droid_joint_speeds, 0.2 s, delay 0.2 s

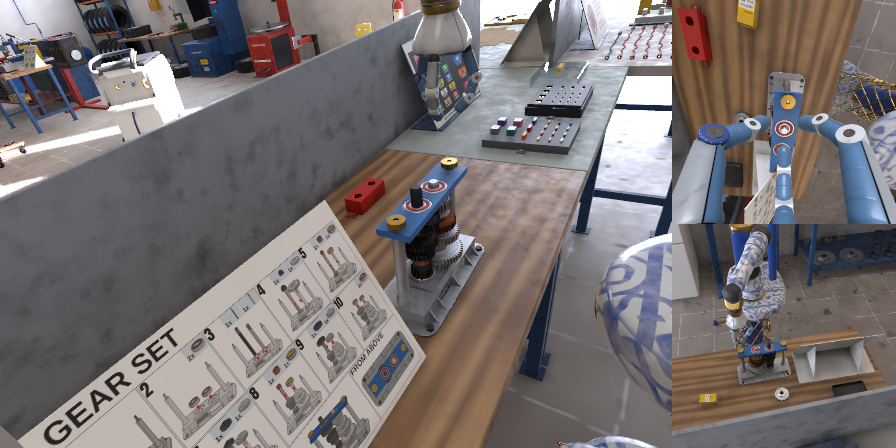R joints -24 28 -53 91 23 73 171, 511 -117 314, 0 0 -100, -91 42 0, 39, tips 0 -27 147, 23 14 147, -24 14 146. Torso joints 582. Base. Camera 231 540 555, 55 -63 -54, -81 -56 -17

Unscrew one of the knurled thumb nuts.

[0.10, 0.20, 0.15, 0.32, 0.21, -0.46, -0.17, 0.72, 0.000, 0.000, 0.000, 0.000, 0.000, 0.000, 0.000, 0.000, 0.000, 0.000, 0.000, 0.000, 0.00]
